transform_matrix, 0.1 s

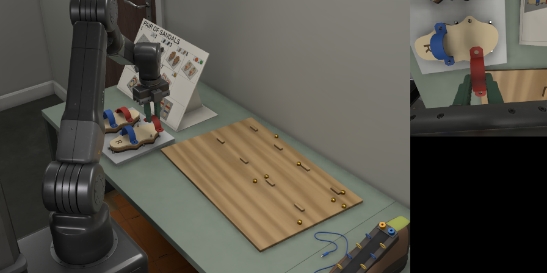R 502 365 123, 0 -1 -100, 100 -4 0, 22. Base. Camera -298 -968 1071, 50 66 -55, 79 -61 -1
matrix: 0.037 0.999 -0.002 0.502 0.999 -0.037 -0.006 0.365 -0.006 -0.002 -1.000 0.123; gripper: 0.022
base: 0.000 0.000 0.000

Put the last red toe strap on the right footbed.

matrix: -0.007 1.000 -0.004 0.498 1.000 0.007 0.005 0.413 0.005 -0.004 -1.000 0.113; gripper: 0.000
